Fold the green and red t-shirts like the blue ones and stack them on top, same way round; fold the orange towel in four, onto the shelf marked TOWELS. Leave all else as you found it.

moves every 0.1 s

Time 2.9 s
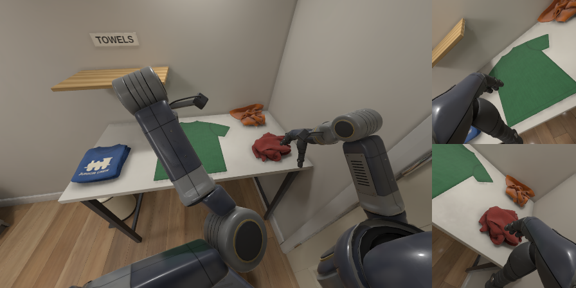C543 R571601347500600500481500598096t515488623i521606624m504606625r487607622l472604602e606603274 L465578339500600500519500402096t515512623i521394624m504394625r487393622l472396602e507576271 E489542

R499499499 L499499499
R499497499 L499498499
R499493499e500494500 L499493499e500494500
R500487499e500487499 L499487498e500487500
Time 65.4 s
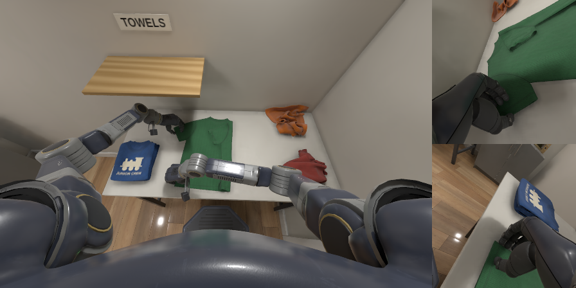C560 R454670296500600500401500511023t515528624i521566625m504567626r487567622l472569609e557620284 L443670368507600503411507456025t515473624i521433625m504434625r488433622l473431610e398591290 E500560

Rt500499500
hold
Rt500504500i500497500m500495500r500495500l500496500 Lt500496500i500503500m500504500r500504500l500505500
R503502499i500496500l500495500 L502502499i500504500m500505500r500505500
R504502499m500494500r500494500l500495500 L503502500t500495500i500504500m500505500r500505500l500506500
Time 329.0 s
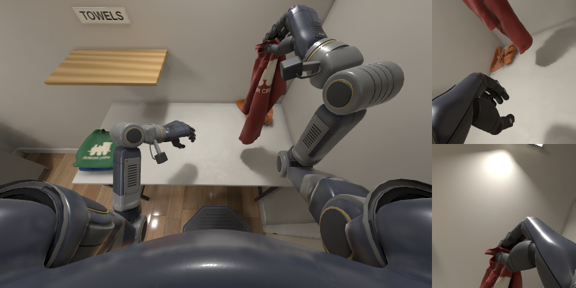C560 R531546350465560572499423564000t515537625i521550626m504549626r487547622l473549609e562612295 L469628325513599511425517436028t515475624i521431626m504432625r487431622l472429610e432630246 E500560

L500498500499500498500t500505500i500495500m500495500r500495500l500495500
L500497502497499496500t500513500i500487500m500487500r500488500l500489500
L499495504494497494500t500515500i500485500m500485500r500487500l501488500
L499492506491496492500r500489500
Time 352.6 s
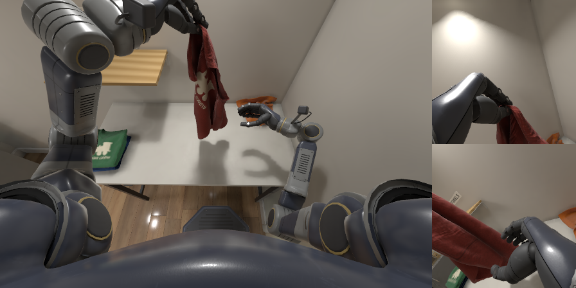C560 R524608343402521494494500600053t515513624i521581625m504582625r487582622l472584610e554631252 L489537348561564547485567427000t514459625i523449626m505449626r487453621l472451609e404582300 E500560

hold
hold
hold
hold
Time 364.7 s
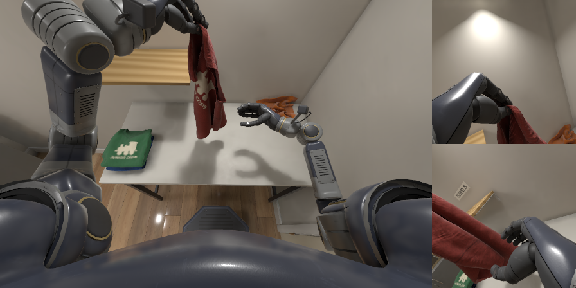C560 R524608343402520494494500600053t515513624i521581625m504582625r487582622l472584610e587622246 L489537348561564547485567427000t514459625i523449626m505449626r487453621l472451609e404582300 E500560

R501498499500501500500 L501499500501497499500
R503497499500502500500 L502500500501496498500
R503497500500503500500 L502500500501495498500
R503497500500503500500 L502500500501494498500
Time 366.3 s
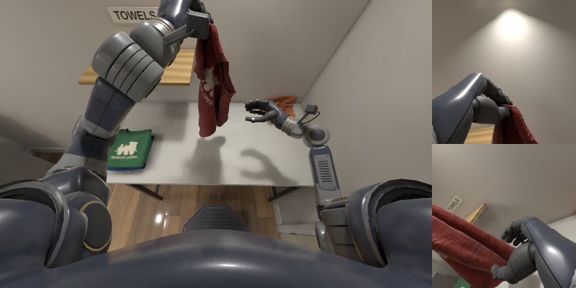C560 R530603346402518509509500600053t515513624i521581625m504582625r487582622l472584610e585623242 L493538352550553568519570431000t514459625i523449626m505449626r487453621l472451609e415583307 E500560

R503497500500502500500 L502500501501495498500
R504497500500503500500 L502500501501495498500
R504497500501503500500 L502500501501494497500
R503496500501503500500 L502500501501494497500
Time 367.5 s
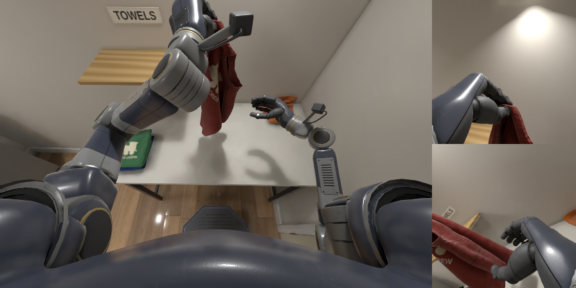C560 R535600347404518520521500598053t515513624i521581625m504582625r487582622l472584610e584624240 L496538355537545581544568442000t514459625i523449626m505449625r487453621l472451609e428582313 E500560

R503497500500503500500 L502500501501495498500
R502496500501503500500 L502499501501494497500e507495504
R502496500 L502499500501495497500
R502497499500502500500 L501500500501495498500
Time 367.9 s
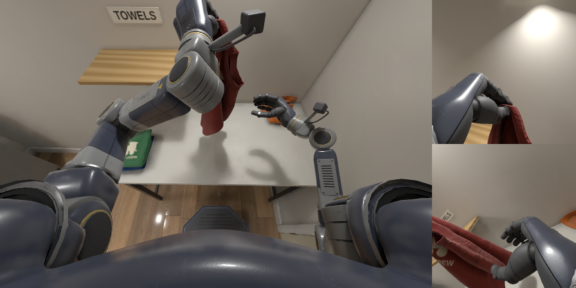C560 R536598348404518524524499597053t515513624i521581625m504582625r487582622l472584610e583624239 L497538356532543584551567446000t514459625i523449626m505450625r487453621l472451609e432580314 E500560

R501498499 L501500500
L500499499500498499500
R500499499 L499499499
hold
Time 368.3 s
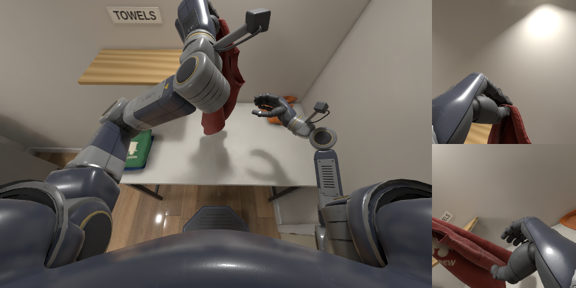C560 R536598348405518525525500597053t515513624i521581625m504582625r487582622l472584610e583624239 L497538356530543585553567448000t514459625i523449626m505450625r487453621l472451609e434580315 E500560

hold
hold
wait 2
R499500499
hold
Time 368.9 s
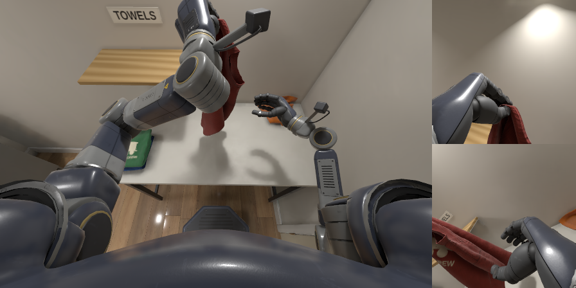C560 R536598348405518525525500597053t515513624i521581625m504582625r487582622l472584610e583624239 L497538356530543585553567448000t514459625i523449626m505450625r487453621l472451609e434580315 E500560

hold
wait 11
R497499498500501500500
R495499497500502500500
R491499496500504500500 L498499498
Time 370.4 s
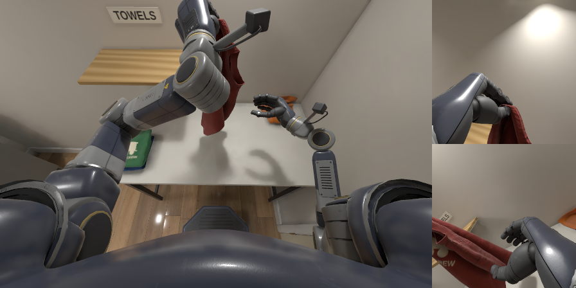C560 R535598348405518527527500596053t515513624i521581625m504582625r487582622l472584610e582624238 L497538356530543585553567448000t514459625i523449626m505450625r487453621l472451609e434580315 E500560

R486499496500505500500
R483498496500506500500e482506495
R481498497500507500500e487504494
R481498497500507500500e491502495
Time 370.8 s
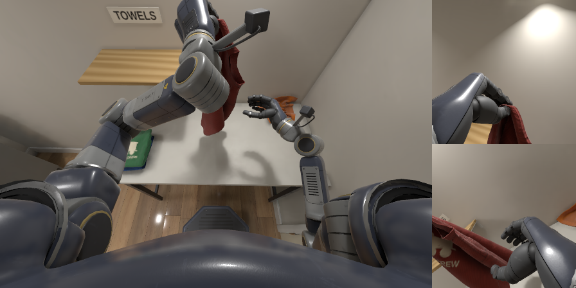C560 R528598347408517536537500593053t515513624i521581625m504582625r487582622l472584610e575627236 L497538356530543585553567448000t514459625i523449626m505450625r487453621l472451609e434580315 E500560

R481499497500507500500e492502496
R480499499501505500500e493503500
R480499501501503500500e492503505
R480499503500502500500e488504508
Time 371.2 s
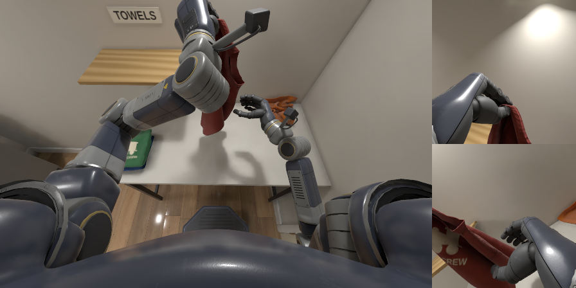C560 R521597348411517542542500591053t515513624i521581625m504582625r487582622l472584610e572628236 L497538356530543585553567448000t514459625i523449626m505450625r487453621l472451609e434580315 E500560

R480500505e484505511
R482500507500501500500e483506511
R484500507500502500500e482505510
R489500505e485503507
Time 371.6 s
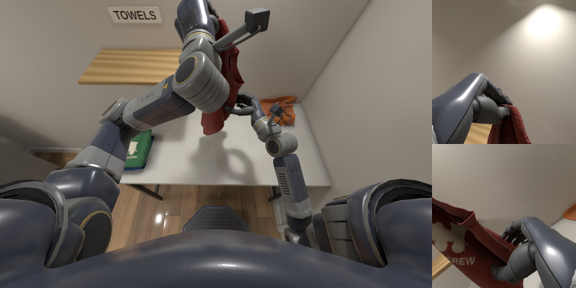C560 R512597351412517544545500589053t515513624i521581625m504582625r487582622l472584610e565630240 L497538356530543585553567448000t514459625i523449626m505450625r487453621l472451609e434580315 E500560

R494500502e491502504
R497500500e496501502
hold
hold
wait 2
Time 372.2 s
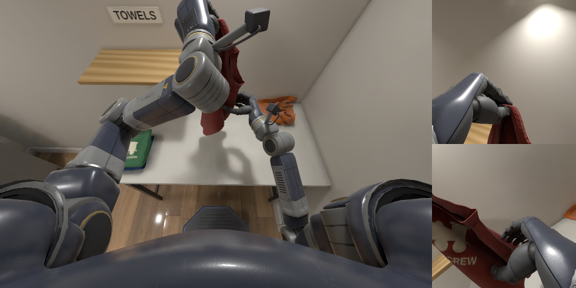C560 R511597352412517544545500589053t515513624i521581625m504582625r487582622l472584610e563630241 L497538356530543585553567448000t514459625i523449626m505450625r487453621l472451609e434580315 E500560

Rt500504500i500496500m500496500r500496500l500497500
Rt500505500i500495500m500495500r500495500
Rt500505500i500495500m500495500r500495500l500497500
Rt500504500i500495500m500495500r500495500l500497499
Rt500504500i500495500m500495500r500495500l500497500
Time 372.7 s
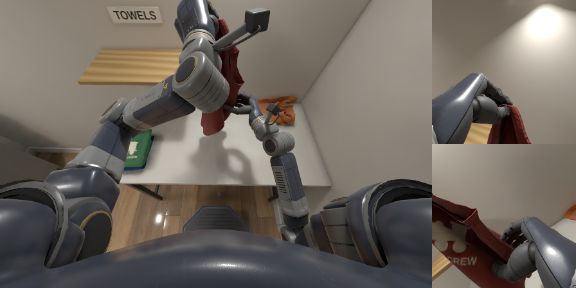C560 R511597352412517544545500589044t515517624i521576626m504576625r487577622l472580610e563630241 L497538356530543585553567448000t514459625i523449626m505450625r487453621l472451609e434580315 E500560

Ri500495500m500495500r500495500l500496500
Rt500503500i500495500m500495500r500495500l500495500
Rt500503500i500494500m500495500r500495500
Rt500503500i500494500m500495500r500495500l500496500
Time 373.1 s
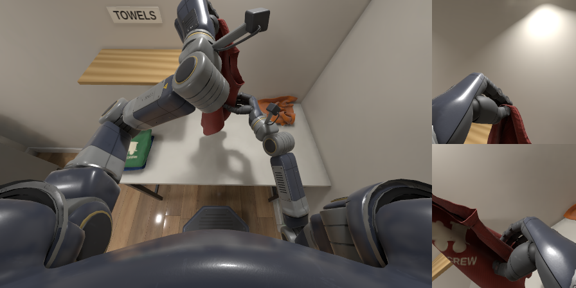C560 R511597352412517544545500589033t515521624i521569626m504569625r487570622l472574609e563630241 L497538356530543585553567448000t514459625i523449626m505450625r487453621l472451609e434580315 E500560

Rt500503500i500494500m500495500r500495500l500495500
Rt500504500i500494500m500495500r500495500l500495500
Ri500494500m500495500r500495500l500495500
Rt500504500i500494500m500495500r500495500l500495500
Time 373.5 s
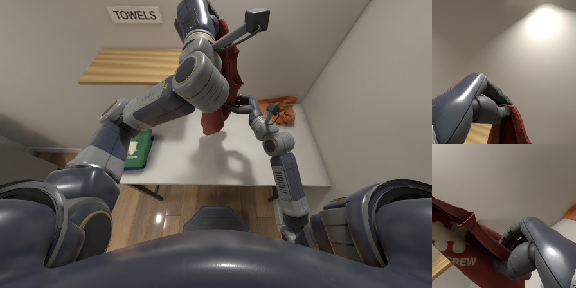C560 R511597352412517544545500589022t515525624i521562626m504563625r487564622l472569609e563630241 L497538356530543585553567448000t514459625i523449626m505450625r487453621l472451609e434580315 E500560

Rt500504500i500494500m500495500r500495500l500495500
Rt500504500i500494500m500495500r500495500l501494500
Rt500504500i500494500m500495500r500495500l501494500
Rt500504500i500494499m500495500r500494500l500494500
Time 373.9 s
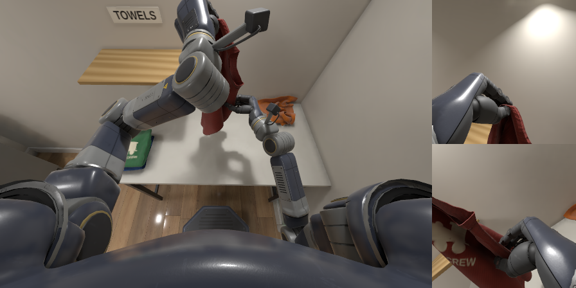C560 R511597352412517544545500589011t515529624i521555626m504557625r487558622l473562609e563630241 L497538356530543585553567448000t514459625i523449626m505450625r487453621l472451609e434580315 E500560

Rt500505500i500493499m500495500r500494500l500495500
Rt500505500i500494499m500495500r500494500l500495500
Rt500505500m500495500r500494500l500494500
Rt500505500m500495500r500495500l500494500
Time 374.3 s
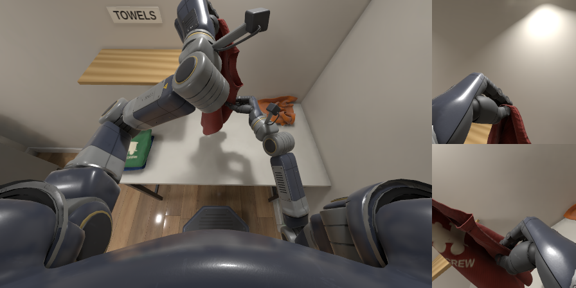C560 R511597352412517544545500589001t515534625i521549625m504551625r487551622l472555609e563630241 L497538356530543585553567448000t514459625i523449626m505450625r487453621l472451609e434580315 E500560

Rt500506500m500495500l500494500
Rt500507499
Rt500508499
Rt500510497i499495498m501496498
Rt502520493i499489496m501493497
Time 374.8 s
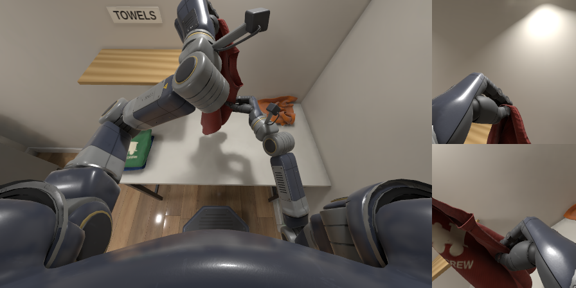C560 R511597352412517544545500589000t515536625i521550626m504549627r487547622l472549609e563630241 L497538356530543585553567448000t514459625i523449626m505450625r487453621l472451609e434580315 E500560

Rt503530487i498484493m501491495
Rt503532485i498482492m501490494
Rt503531486
hold
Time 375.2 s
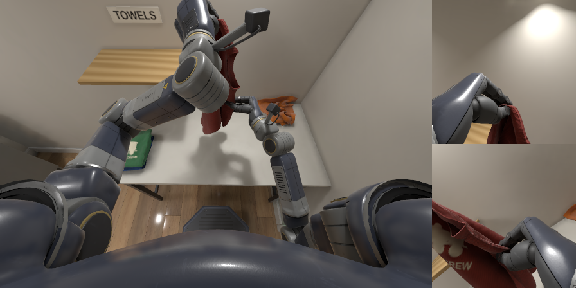C560 R511597352412517544545500589000t515538625i521550626m506548626r487547622l472549609e563630241 L497538356530543585553567448000t514459625i523449626m505450625r487453621l472451609e434580315 E500560

hold
hold
hold
hold
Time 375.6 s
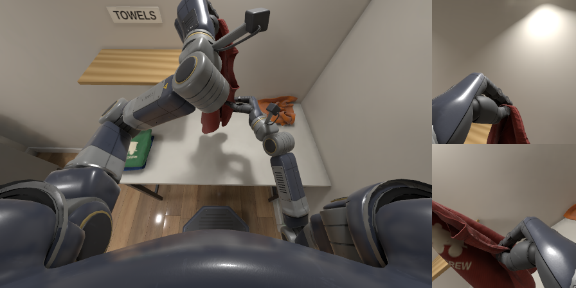C560 R511597352412517544545500589000t516538625i521550626m507548626r487547622l472549609e563630241 L497538356530543585553567448000t514459625i523449626m505450625r487453621l472451609e434580315 E500560

hold
hold
hold
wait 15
R501499498501500498500 L498499499500501501500
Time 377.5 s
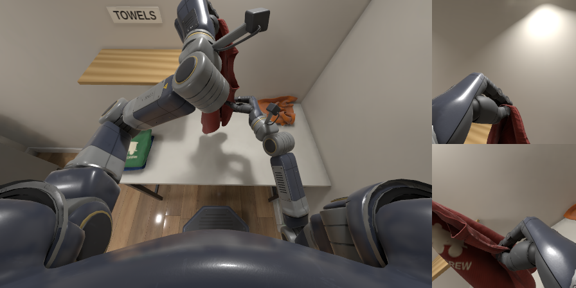C560 R511597352412517544545500589000t516538625i521550626m507548626r487547622l472549609e563630241 L497538356530543585553567448000t514459625i523449626m505450625r487453621l472451609e434580315 E500560

R503498499501500496500 L497499499
R504497499502500496500 L495500499500502501500
R503496498502500496500 L495500499500502501500
R504496499502500495500 L494500499500502502500
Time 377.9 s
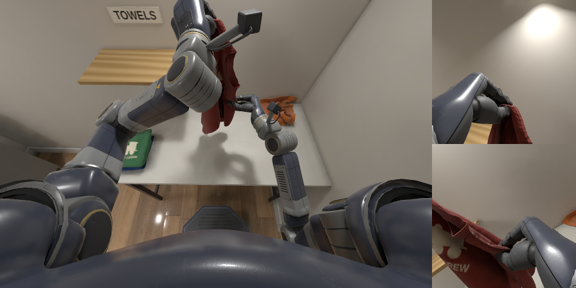C560 R513596352413522545545495589000t516538625i521550626m507548626r487547622l472549609e563630242 L495538357532544584550568446000t514459625i523449626m505450625r487453621l472451609e431580314 E500560

R505495499502500494500 L494500499500503502500
R506495499503500494500 L493500499500503502500
R506494499503500493500 L493501499499503502500
R507494500503500493500 L492501499499503502500
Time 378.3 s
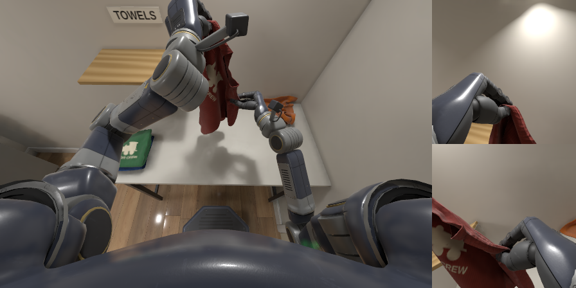C560 R516594353416529545544487589000t515538625i521550626m507548626r487547622l472549609e567630244 L492539357534546582545569443000t514459625i523449626m505449625r487453621l472451609e427582312 E500560

R507493500503500493500 L491501500500503503500
R507492500504500492500 L491502500500504503500
R507491499504500492500 L491503499499504503500
R508491499504500492500 L490503499499504502500
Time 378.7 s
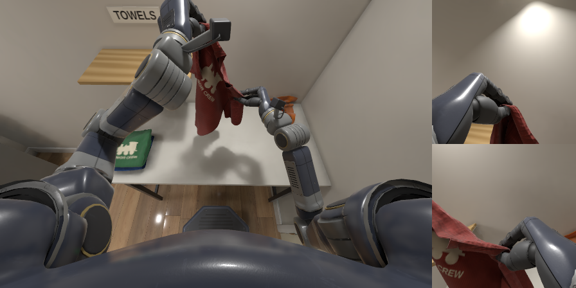C560 R519591353419536547541477588000t515538625i521550626m507548626r487547622l472549609e574628247 L488540357536548580539570440000t514459625i523449626m505449625r487453621l472451609e421584309 E500560

R508491500504500491500 L490503499500504502500e482504490
R509489500504500491500 L489504499500504503500
R509488500504500491500 L489505500500504504500
R509488500504501491500 L489505500499504503500
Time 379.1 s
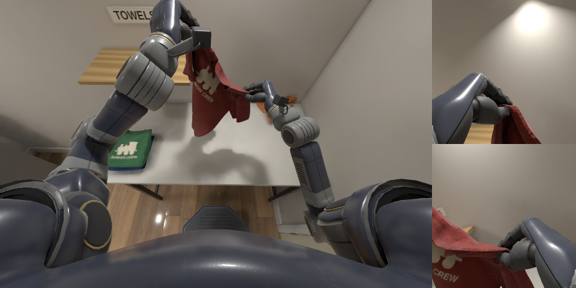C560 R523587354425544550538466586000t515538625i521550626m507548626r487547622l472549609e581625252 L484542357539550577532571438000t514459625i523449626m505449625r487453621l472451609e413587304 E500560

R508488500504501491500 L490506499499504503500
R508487500504500490500 L490507499499504503500
R508486501504500490500 L490507499500504503500
R507486501504500491500 L491507499500504503500
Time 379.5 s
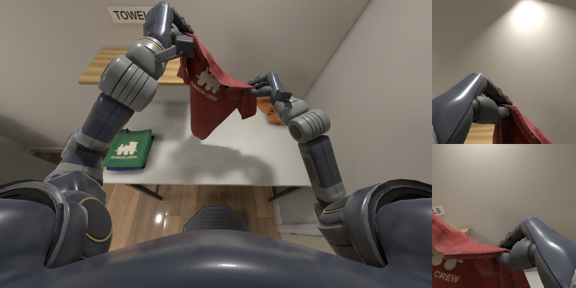C560 R527582355432551553532456584000t515538625i521550626m507548626r487547622l472549609e588621257 L479546357541553574525572435000t514459625i523449626m505449625r487453621l472451609e407590298 E500560

R507486500504500491500 L491508499499505503500
R506486500504500490500 L491508499499505503500
R506485500504500490500e519482514 L492508499500504503500
R505485500504500491500 L493509499499504503500
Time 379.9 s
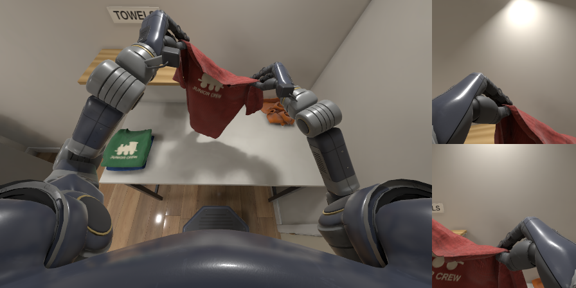C560 R530576356440557556525447581000t515538625i521550625m507548626r487547622l472549609e596614263 L476550357544556571517572433000t514459625i523449626m505449625r487453621l472451609e402594292 E500560

R505485500504500491500 L494508499499504503500
R504486500504500491500 L494508499499504503500e489501487
R503487501504500491500 L495508499500504503500e489501487
R502487501504500492500 L495507499500504503500
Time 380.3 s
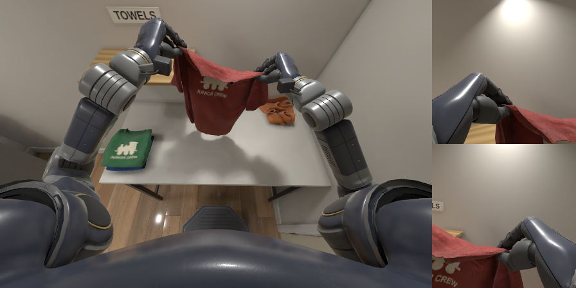C560 R532571356448561559518440578000t515538625i521550625m507548626r487547622l472549609e601607268 L474554357545558568510572431000t514459625i522449626m505449625r487453621l472451609e397595286 E500560

R502488500503500492500 L496507499499504503500
R502488500503500492500 L496506500499503503500
R501488500503500492500 L497506499500503503500
R501490500503500493500 L498505499500504502500
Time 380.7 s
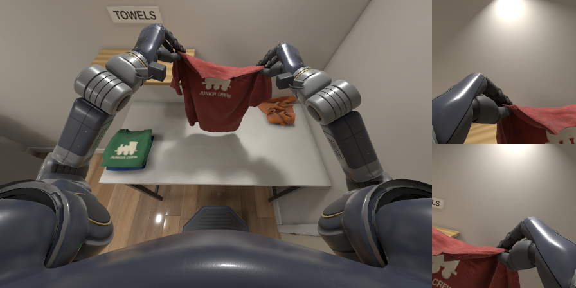C560 R533566357454564562511435575000t515538625i521550625m507548626r487547622l472549609e605601273 L472556357546561565504572430000t514459625i522449626m505449626r487453621l472451609e394595282 E500560

R500490499503500494500 L498505499500503502500
R500491499503500494500 L498504499499503502500
R500492500503500494500 L498504499499503502500
R501493500503500494500e506487505 L499503499500502502500
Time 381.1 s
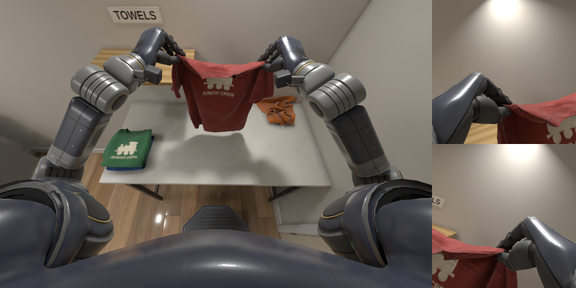C560 R533562358461566565504431572000t515538625i521550625m507548626r487547622l472549609e607597276 L472559358547563562498571430000t514459625i522449626m505449626r487453621l472451609e392595279 E500560

R500493499502500495500 L499503499500502502500
R500494499502500496500 L499502499500502502500
R500495499502500496500 L499502499500502501500
L500501499
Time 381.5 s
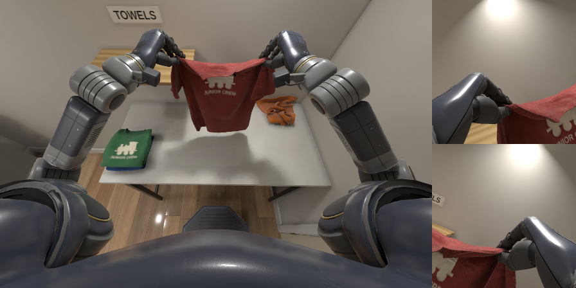C560 R534560358465566567500429570000t515538625i521550625m507548626r487547622l472549609e609592277 L471560358547564560494571430000t514459625i522449626m505449626r487453621l472451609e391594277 E500560

hold
hold
hold
hold
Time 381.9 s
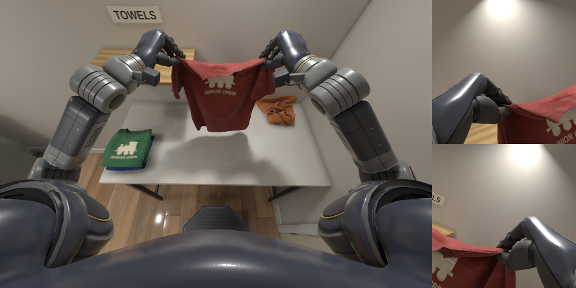C560 R534560358465566567500429570000t515538625i521550625m507548626r487547622l472549609e609592277 L471560358548564560494571430000t514459625i522449626m505449626r487453621l472451609e391594277 E500560

L501499499
hold
hold
hold
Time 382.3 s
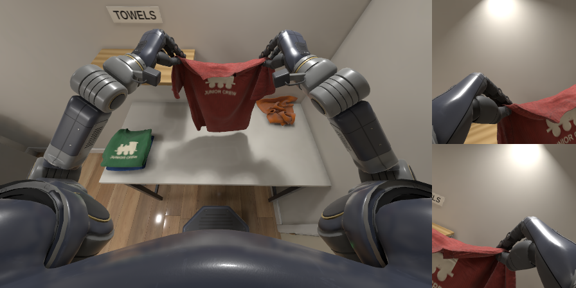C560 R534560358465566567500429570000t515538625i521550625m507548626r487547622l472549609e609592277 L472560358548564560494571430000t514459625i522449626m505449626r487453621l472451609e391594278 E500560

hold
hold
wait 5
Re487515503
R500499499e474530507
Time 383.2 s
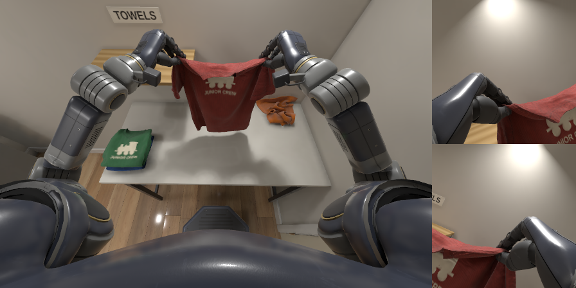C560 R534560358465566567500429570000t515538625i521550625m507548626r487547622l472549609e607595278 L472560358548564560494571430000t514459625i522449626m505449626r487453621l472451609e391595278 E500560

Re467534508
Re465531508
Re464527507
Re464524507
